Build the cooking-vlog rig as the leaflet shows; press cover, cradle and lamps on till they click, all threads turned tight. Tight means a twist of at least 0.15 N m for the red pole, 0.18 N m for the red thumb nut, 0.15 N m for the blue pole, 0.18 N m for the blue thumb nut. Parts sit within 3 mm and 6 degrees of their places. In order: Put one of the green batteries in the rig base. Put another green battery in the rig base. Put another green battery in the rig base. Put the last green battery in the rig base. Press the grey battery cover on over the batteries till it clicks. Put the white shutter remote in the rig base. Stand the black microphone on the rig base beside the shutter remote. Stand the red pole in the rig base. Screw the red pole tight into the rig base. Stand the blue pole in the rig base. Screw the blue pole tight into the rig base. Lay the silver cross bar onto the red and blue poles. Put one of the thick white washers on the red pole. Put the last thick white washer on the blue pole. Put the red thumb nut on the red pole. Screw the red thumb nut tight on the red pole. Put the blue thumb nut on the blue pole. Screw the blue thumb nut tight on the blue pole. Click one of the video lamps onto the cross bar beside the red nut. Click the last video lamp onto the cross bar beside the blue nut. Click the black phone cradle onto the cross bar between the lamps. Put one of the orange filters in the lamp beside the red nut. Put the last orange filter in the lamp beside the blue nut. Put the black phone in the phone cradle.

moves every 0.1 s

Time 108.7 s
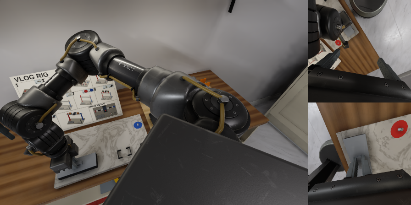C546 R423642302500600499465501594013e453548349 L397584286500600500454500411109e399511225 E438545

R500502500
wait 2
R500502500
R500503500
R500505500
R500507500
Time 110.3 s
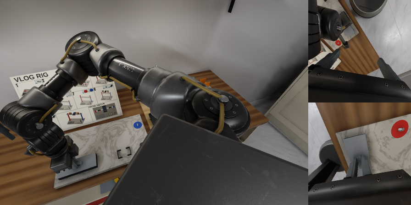C546 R423643302500600499465501594013e453548349 L397584286500600500454500411109e399511225 E438545

hold
R500497500
hold
hold
R500498500500500501510
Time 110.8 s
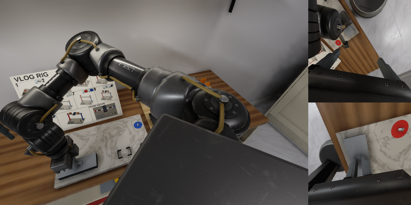C546 R423643302500600499465501594013e454548349 L397584286500600500454500411109e399511225 E438545

R500499500500500501506
hold
hold
hold
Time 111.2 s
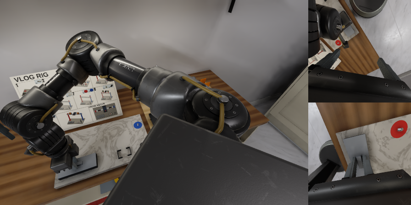C546 R423642302499600499465500594019e453548349 L397584286500600500454500411109e399511225 E438545

hold
hold
hold
R501493500500500499500
R501485501500501499500
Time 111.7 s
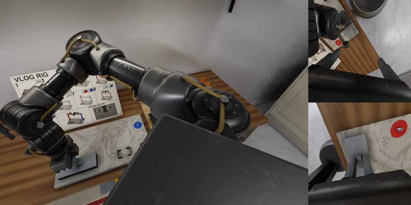C546 R423641302500600499465501594019e454548349 L397584286500600500454500411109e399511225 E438545

R504477509500504501500e508474506
R508476517499508502525e516470513
R511479520499509502500
R510485518499509501500
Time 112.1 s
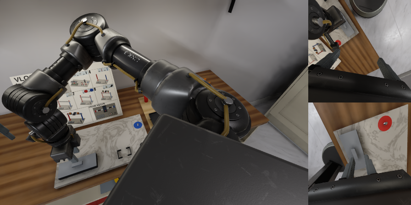C546 R426633308497600499474501597036e458538353 L397584286500600500454500411109e399511225 E438545

R506492511
R502497505500502500500
hold
hold
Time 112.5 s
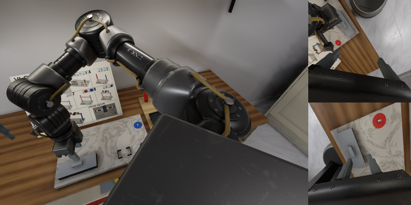C546 R427631310497600498477501597044e462537356 L397584286500600500454500411109e399511225 E438545

hold
hold
hold
hold
B499500496
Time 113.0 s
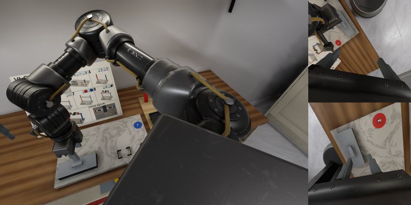C546 R427631310497600498477501597044e461537356 L397584286500600500454500411109e399511225 E438545

B496500484
B492500466
R502500501 L503499501 B488501449
L504499502 B486501437
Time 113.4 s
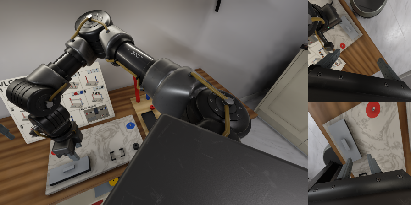C546 R427631310497600499477501597044e462537356 L397585286500600500454500411109e400511225 E438545

L503499502 B484501430
R501500500 B484501429
R501499500500501500500 B484501435
R500499499 B487501444
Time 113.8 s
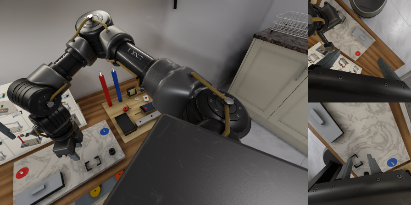C546 R427631310497600498477501597044e461537356 L397584286500600500454500411109e399511225 E438545

B490500457
L499500499 B494500475
R498501499
R497501498500499500500 L497501497
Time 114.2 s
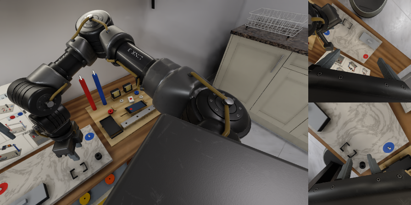C546 R427631310497600498478501598044e461537356 L397584286500600500454500411109e399511225 E438545

hold
hold
hold
hold
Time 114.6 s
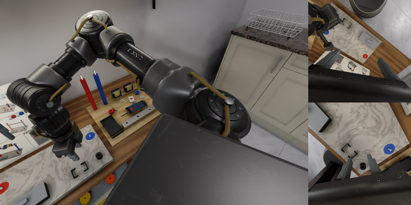C546 R427631310497600498477501597044e461537356 L397584286500600500454500411109e399511225 E438545

hold
hold
R507499511500505500500
R515499523500510500500
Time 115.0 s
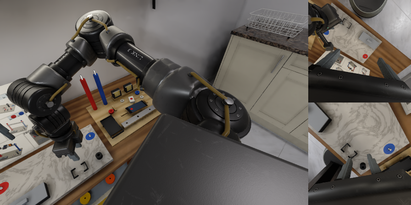C546 R427631311497600498479501598044e462537357 L397584286500600500454500411109e399511225 E438545

R522498537500516500500
R526498543500519500500
R527498546500521500500
R528498546500521500500
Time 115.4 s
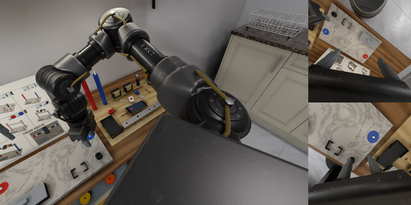C546 R435631324497600499498501600044e476538368 L397584286500600500454500411109e399511225 E438545

R528498545500521500500e545499524
R528498545500520500500e547497522
R528498546500520500500
R526499546501520500500
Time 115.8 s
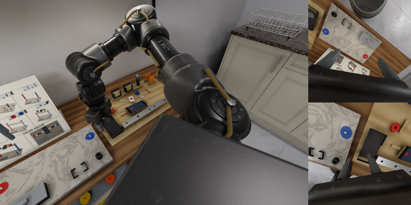C546 R446630344496600500529502596044e494538377 L397584286500600500454500411109e399511225 E438545

R525501547501521499500
R522503547500521499500
R519506547500521499500
R517509547500520499500
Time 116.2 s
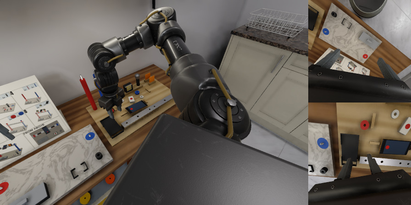C546 R454631360497600500551501586044e510540382 L397584286500600500454500411109e399511225 E438545

R515511548500520499500
R513512549499520499500e518506503
R512513549499521499500
R511513548500520499500
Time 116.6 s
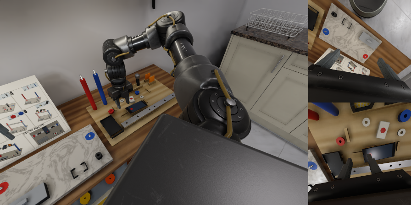C546 R460635381498600500575501567044e517543383 L397584286500600500454500411109e399511225 E438545

R512514548500520499500
R511513548500520499500
R510512543500518499500
R508509534501515499500
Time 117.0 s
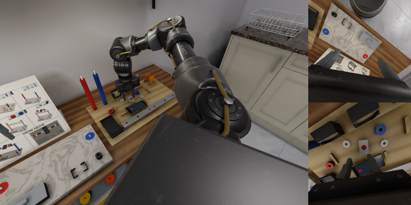C546 R464640397500600499588501547044e518547384 L397584286500600500454500411109e399511225 E438545

R505505520501509500500
hold
R500500501
hold
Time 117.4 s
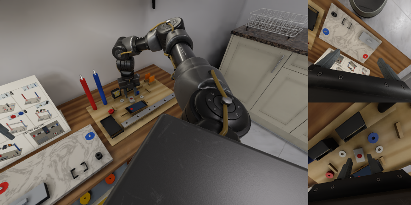C546 R466642404500600500593500538044e518548384 L397584286500600500454500411109e399511225 E438545

hold
R499508499
R499516499500500499500
R500519499
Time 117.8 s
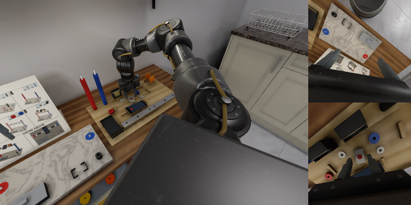C546 R466645404500600500593500538044e517550384 L397584286500600500454500411109e399511225 E438545

R500514500
R500508500
hold
hold
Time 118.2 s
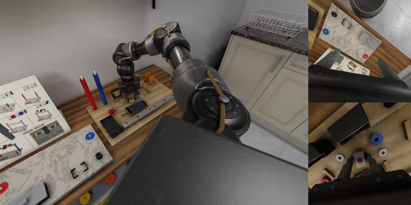C546 R466649404501600500593499538044e515552383 L397584286500600500454500411109e399511225 E438545

R500499500500500500480
hold
hold
hold
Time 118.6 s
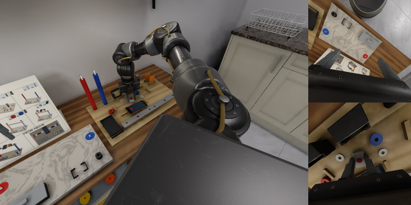C546 R466649404501600500593499538029e515552383 L397584286500600500454500411109e399511225 E438545

hold
hold
R500500500500500500493
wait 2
R500491499500500500504
R498483497e502489500
R490478484e498486499
